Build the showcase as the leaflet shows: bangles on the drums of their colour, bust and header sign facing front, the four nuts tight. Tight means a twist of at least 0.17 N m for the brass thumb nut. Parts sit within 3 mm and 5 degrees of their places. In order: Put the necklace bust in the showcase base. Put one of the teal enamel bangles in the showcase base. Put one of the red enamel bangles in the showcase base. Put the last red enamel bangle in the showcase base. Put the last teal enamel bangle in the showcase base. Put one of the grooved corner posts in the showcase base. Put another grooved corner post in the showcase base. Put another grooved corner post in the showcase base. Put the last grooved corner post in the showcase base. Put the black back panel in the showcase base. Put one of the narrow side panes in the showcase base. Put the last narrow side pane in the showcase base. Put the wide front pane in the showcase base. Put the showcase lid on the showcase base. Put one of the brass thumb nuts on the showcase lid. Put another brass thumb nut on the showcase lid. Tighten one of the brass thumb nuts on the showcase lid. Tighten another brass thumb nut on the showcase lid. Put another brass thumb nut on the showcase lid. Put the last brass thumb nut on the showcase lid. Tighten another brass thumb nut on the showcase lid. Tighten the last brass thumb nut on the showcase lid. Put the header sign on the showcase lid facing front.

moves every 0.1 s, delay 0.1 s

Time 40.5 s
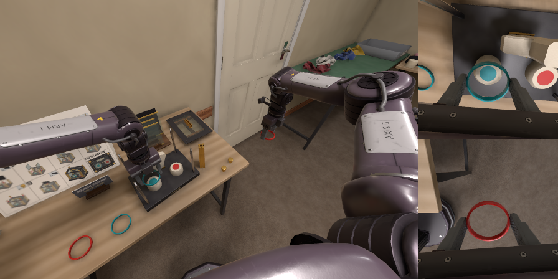C546 R572638386500600500576500565069e585544315 L442641329500600500577500564068e404541272 E479546

L500504498
hold
hold
hold
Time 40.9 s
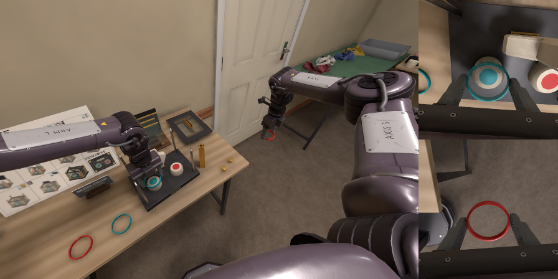C546 R572637386500600500576500565069e585544316 L442644329500600500577500564068e404543273 E479546

E507500
E529500
E560500
E593500
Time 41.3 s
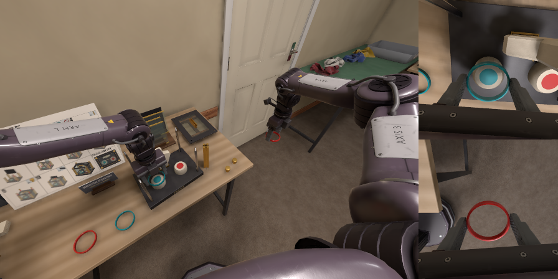C546 R583637381500600500580500560069e591544310 L449644333500600500581500559068e407543279 E483546

E620500
L499499499 E635500
E637500
E625500
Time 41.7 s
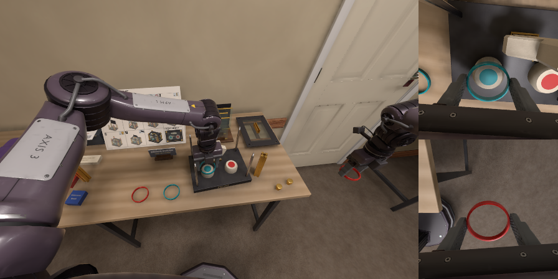C546 R647637320500600500599500513069e619544254 L507644344500600500599500512068e444543317 E512546

E601500
E568500
hold
hold
